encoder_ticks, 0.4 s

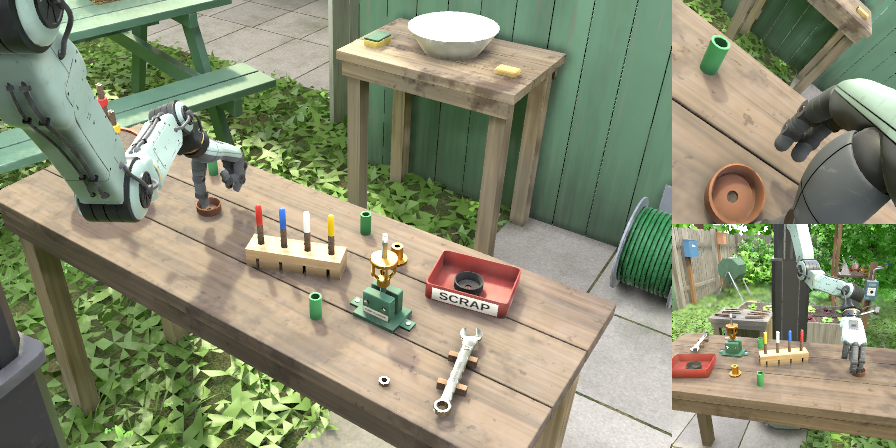R joints -26 24 64 -23 -58 40, 688 240 54, 0 0 -100, 99 -12 0, 71, tips 19 11 149, 31 101 150, 8 102 150, -14 48 80. Torso joints 736. Camera -403 -672 911, 72 40 -56, 48 -88 -1
1752,2319,2776,1786,1391,2503,71,19,11,149,31,101,150,8,102,150,-14,48,80,736

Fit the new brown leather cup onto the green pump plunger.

1728,2332,2746,1782,1407,2520,72,19,11,149,31,101,150,8,102,150,-14,48,80,736
